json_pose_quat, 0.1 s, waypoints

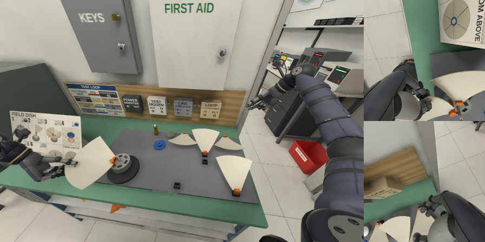R 552 -526 1151, 20 77 -61, 41 -63 -66, 41, tips 15 19 124, 23 75 125, 6 75 125, -10 40 66, -22 39 60. L 539 316 1021, 4 -91 -42, 19 -40 90, 0, tips 15 -40 124, 23 -52 126, 7 -54 125, -10 -43 56, -22 -41 51. Base. Camera 133 -26 1469, 76 -24 -61, -30 -95 0
{"right": {"position": [0.552, -0.526, 1.151], "rotation": [0.406, -0.883, -0.150, -0.180], "gripper": 0.041, "thumb": [0.015, 0.019, 0.124], "index": [0.023, 0.075, 0.125], "middle": [0.006, 0.075, 0.125], "ring": [-0.010, 0.040, 0.066], "little": [-0.022, 0.039, 0.060]}, "left": {"position": [0.539, 0.316, 1.021], "rotation": [0.539, 0.837, 0.092, -0.036], "gripper": 0.000, "thumb": [0.015, -0.040, 0.124], "index": [0.023, -0.052, 0.126], "middle": [0.007, -0.054, 0.125], "ring": [-0.010, -0.043, 0.056], "little": [-0.022, -0.041, 0.051]}, "base": [0.000, 0.000, 0.000]}

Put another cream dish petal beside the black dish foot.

{"right": {"rotation": [0.403, -0.884, -0.156, -0.178], "little": [-0.021, 0.039, 0.060]}, "left": {"position": [0.540, 0.318, 1.011], "rotation": [0.539, 0.836, 0.097, -0.040], "gripper": 0.001, "thumb": [0.019, -0.061, 0.116], "index": [0.021, -0.042, 0.121], "middle": [0.006, -0.044, 0.120], "ring": [-0.010, -0.042, 0.056], "little": [-0.021, -0.040, 0.053]}}
